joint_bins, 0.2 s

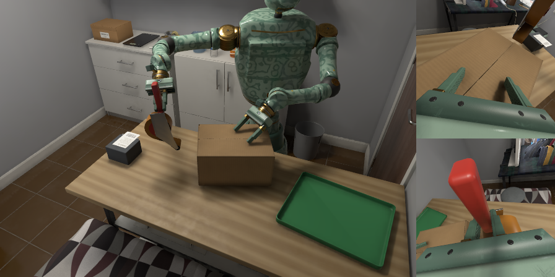R joints 66 84 -54 95 89 -43 29, 586 -514 325, 85 6 -52, 1 -99 -10, 22. L joints 68 0 -72 74 62 -51 24, 562 -185 180, 41 -70 -58, -86 -51 0, 88. Torso joints 343. Base. Camera 1587 -285 919, -80 -4 -60, -3 100 -2

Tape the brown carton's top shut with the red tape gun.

128 128 128 128 128 128 129 0 129 125 128 123 129 130 125 205 128 126 132 128
